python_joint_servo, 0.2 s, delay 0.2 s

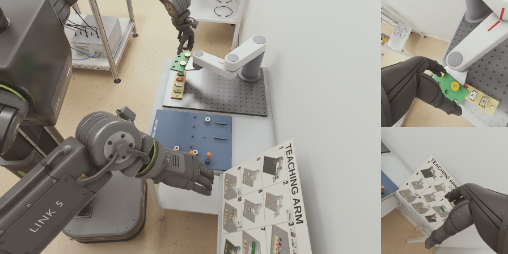R joints 146 79 -127 129 80 -73 50, 443 -300 356, 0 0 -100, 100 0 0, 81, tips 13 -10 103, 18 89 104, 3 90 105, -11 90 102, -24 88 86. L joints 120 61 -135 110 81 -71 104, 472 321 188, -21 -30 -93, -52 -77 37, 72, tips 13 3 105, 20 -81 105, 5 -82 105, -9 -34 55, -18 -33 50. Torso joints 767. Base. Camera 439 -487 807, 5 57 -82, 100 -5 2
right.servo_j([2.541, 1.385, -2.220, 2.255, 1.399, -1.275, 0.879])
right.gripper.move(0.081)
right.move_thumb(0.013, -0.010, 0.103)
right.move_index(0.018, 0.089, 0.104)
right.move_middle(0.003, 0.090, 0.105)
right.move_ring(-0.011, 0.090, 0.102)
right.move_little(-0.024, 0.088, 0.086)
left.servo_j([2.097, 1.061, -2.362, 1.924, 1.422, -1.242, 1.808])
left.gripper.move(0.072)
left.move_thumb(0.013, 0.003, 0.105)
left.move_index(0.020, -0.081, 0.105)
left.move_middle(0.005, -0.082, 0.105)
left.move_ring(-0.009, -0.034, 0.055)
left.move_little(-0.018, -0.033, 0.050)
torso.move(0.767)
base.move(0.000, 0.000, 0.000)

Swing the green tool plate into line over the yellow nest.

right.servo_j([2.542, 1.384, -2.220, 2.255, 1.399, -1.275, 0.880])
left.servo_j([1.981, 1.223, -2.218, 1.835, 1.402, -1.130, 0.992])
left.gripper.move(0.068)
left.move_thumb(0.012, 0.000, 0.106)
left.move_index(0.020, -0.078, 0.106)
left.move_middle(0.005, -0.078, 0.105)
left.move_ring(-0.009, -0.035, 0.055)
base.move(0.000, 0.000, 0.001)
